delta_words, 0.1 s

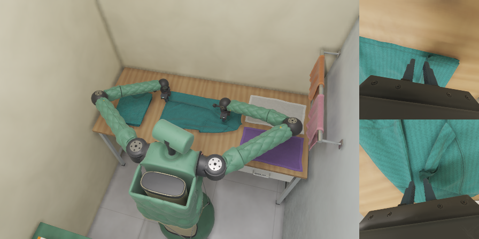R 180 1810 1139, 0 100 1, 27 -1 96, 23. L -283 1815 1364, 0 100 1, 28 -1 96, 22. Base. Camera 2698, -8 84 54, 100 10 0

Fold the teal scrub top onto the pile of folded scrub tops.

R left 1 up 4 tipaway 0 L up 4 near 1 tipaway 0 B500500500
